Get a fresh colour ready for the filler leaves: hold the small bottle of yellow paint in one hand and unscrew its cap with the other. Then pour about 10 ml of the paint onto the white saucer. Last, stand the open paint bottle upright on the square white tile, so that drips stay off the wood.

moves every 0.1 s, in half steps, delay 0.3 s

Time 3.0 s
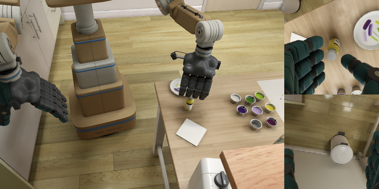C550 R414649355500600500595500530156t500404681i543593684m514593684r486593684l457593684e381605429 L558671402497599489523511597034t500533680i543473684m514473684r486473684l457473684e532615488

L496510502t500496500i500505500m500505500r500505500l500505500
L496504502t500497501
L496500502i500504500m500504500r500504500l500504500
Lt500496500i500505500m500505500r500505500l500505500
Lt500496500i500505500m500505500r500505500l500505500
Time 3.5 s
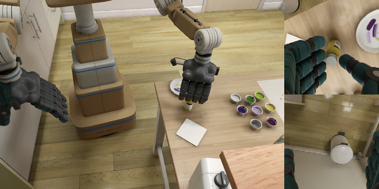C550 R414649355500600500595500530156t500404681i543593684m514593684r486593684l457593684e381605429 L558677401497599489523512597026t500529680i543477683m514477683r486477683l457477683e530615487

Lt500495500i500505500m500505500r500505500l500505500
Lt500499500i500505500m500501500r500505500l500505500
Lt500493498i500502499m500502499r500502499l500502499
Lt500483493i500506497m500506497r500506497l500506497
Lt500474488i500510496m500509496r500509496l500510496
Lm500510496r500510496
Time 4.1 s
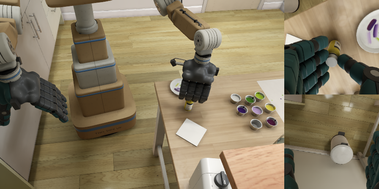C550 R414650355500600500595500530156t500404681i543593684m514593684r486593684l457593684e381605429 L558677401497599489523512597016t500525681i543484684m514484684r486484684l457484684e530615487

Lt500481492i500508497m500508497r500508497l500508497
Lt500485495i500507498l500507498
L495492504
L494490505
hold
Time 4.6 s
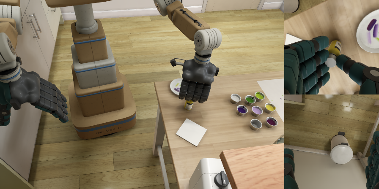C550 R414649355500600500595500530156t500404681i543593684m514593684r486593684l457593684e381605429 L558677401497599489523512597012t500522678i543484683m514484683r486484683l457484683e530615487

hold
hold
R509512511502510490500t500504500i500495500m500495500r500495500l500495500 L493464500499506502500
R522530520506522477500t500510500i500490500m500490500r500490500l500490500 L481438499496516502500
R533544530513534468500t500511500i500488500m500488500r500488500l500488500 L450436495493544503500t500483493i500507497l500507497
